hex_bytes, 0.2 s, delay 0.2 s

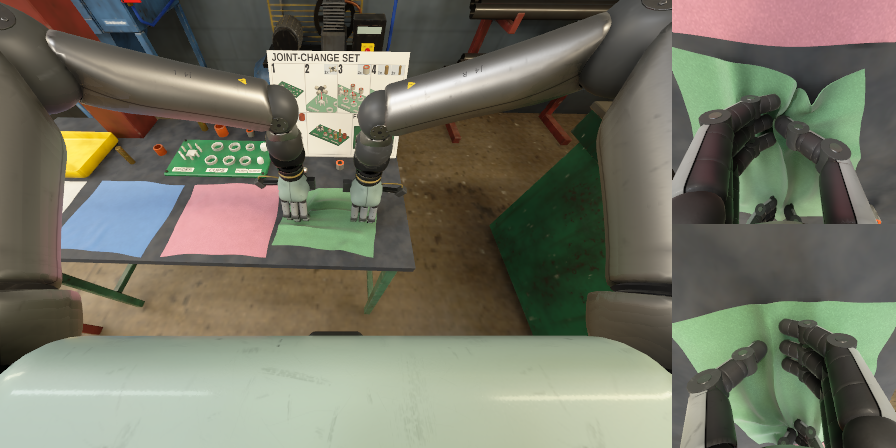R 73 529 368, -1 100 -2, -8 -2 -100, 12, tips 0 -27 144, 23 4 145, 0 3 144, -23 3 145. L -104 530 383, 0 100 -2, 7 2 100, 1, tips 0 0 142, 23 -13 145, 0 -19 145, -23 -14 145. Base. Head 0 57. Camera 534, 0 84 54, 100 0 0

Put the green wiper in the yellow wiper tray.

808842802800800800E8A80080080080080E80080080E80080080D8007FE7E4800800800800F908008008008007DE8028008008008007F2801800800800800800
